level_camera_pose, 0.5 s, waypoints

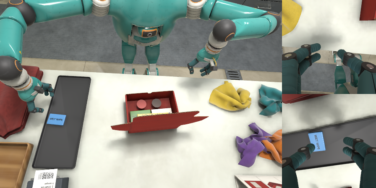R -359 637 259, 0 100 -2, 16 2 99, 58, tips 0 -38 145, 12 37 147, -12 37 147. L 312 606 419, 0 100 -5, -100 0 -3, 34, tips 0 26 145, 12 -25 146, -12 -25 147. Base. Camera 742, 6 90 43, 100 -7 0
R410659315500600498516502599058t500500500i500500500m500500500 L578652355500600495400500497034t500500500i500500500m500500500 B500500500

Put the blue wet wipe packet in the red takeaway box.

Rm500501500 B515466538
